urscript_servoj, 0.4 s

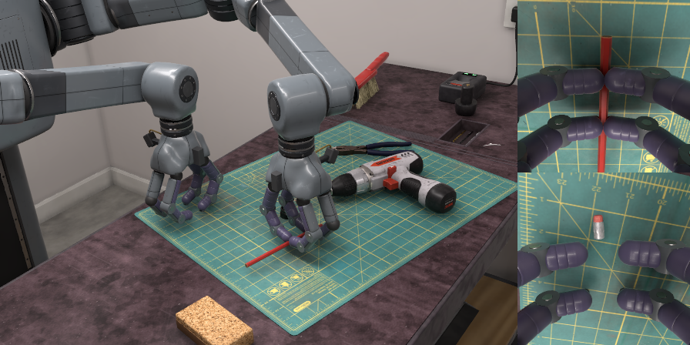R joints 99 12 -104 112 94 -76 8, 461 140 9, -1 0 -100, 0 100 0, 22, tips 22 -21 156, 22 21 156, -22 20 156, -22 -20 156. L joints 102 35 -117 70 -74 75 18, 708 175 17, 0 0 -100, 98 -21 1, 0, tips 23 9 156, 22 -9 156, -22 -10 156, -22 10 156. Torso joints 625. Camera 1252 -571 654, -57 67 -47, 78 62 -6
servoj([1.7233, 0.2158, -1.8217, 1.9465, 1.6388, -1.3182, 0.1315]) # right
rq_move(218) # right
set_thumb([0.022, -0.021, 0.156]) # right
set_index([0.022, 0.021, 0.156]) # right
set_middle([-0.022, 0.020, 0.156]) # right
set_ring([-0.022, -0.020, 0.156]) # right
servoj([1.7764, 0.6173, -2.0372, 1.2222, -1.2881, 1.3049, 0.3168]) # left
rq_move(255) # left
set_thumb([0.023, 0.009, 0.156]) # left
set_index([0.022, -0.009, 0.156]) # left
set_middle([-0.022, -0.010, 0.156]) # left
set_ring([-0.022, 0.010, 0.156]) # left
set_torso([0.625])

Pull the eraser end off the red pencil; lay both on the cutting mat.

servoj([1.7847, 0.2345, -1.7422, 1.9554, 1.7278, -1.3862, 0.1163]) # right
rq_move(217) # right
set_middle([-0.022, 0.020, 0.155]) # right
servoj([1.7604, 0.6072, -2.0405, 1.2094, -1.2920, 1.2949, 0.3151]) # left
set_thumb([0.023, -0.003, 0.148]) # left
set_index([0.021, 0.014, 0.138]) # left
set_middle([-0.023, 0.014, 0.136]) # left
set_ring([-0.023, -0.012, 0.143]) # left
